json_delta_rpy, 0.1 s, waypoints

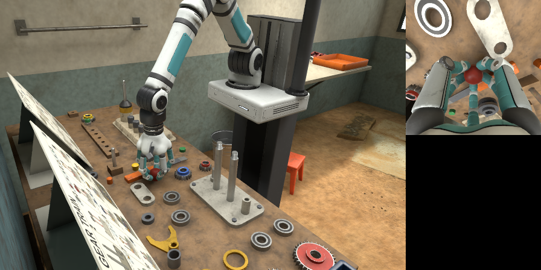R 555 163 33, 0 0 -100, 5 -100 0, 30, tips 0 -23 146, 22 -7 146, 14 19 146, -13 19 146, -22 -6 146. Base. Camera 892 885 572, -52 -73 -45, -82 57 4

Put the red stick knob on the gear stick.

{"arm": {"position": {"x": -7.7, "y": -42.4, "z": 40.7}, "rotation": {"roll": 0.1, "pitch": 0.4, "yaw": -0.4}, "grip": 0.10, "thumb": {"thumb_x": 0.0, "thumb_y": 19.0, "thumb_z": -10.7}, "index": {"index_x": -26.9, "index_y": 8.8, "index_z": -17.0}, "middle": {"middle_x": -17.9, "middle_y": -23.8, "middle_z": -18.7}, "ring": {"ring_x": 16.9, "ring_y": -23.9, "ring_z": -17.9}, "little": {"little_x": 26.9, "little_y": 8.4, "little_z": -16.9}}}
